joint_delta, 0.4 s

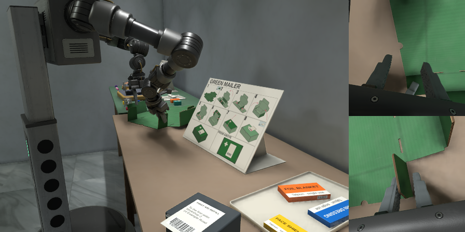R joints 67 39 -119 120 -19 -54 -54, 423 -164 833, 45 26 -85, 23 -96 -17, 22. L joints 77 4 -101 106 -71 -16 92, 386 -19 903, -2 -17 -99, 99 -12 0, 50. Torso joints 828. Base. Camera -248 -1273 1200, 54 80 -26, 83 -56 -2

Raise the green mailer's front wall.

R500500500500501501499489 B500500500
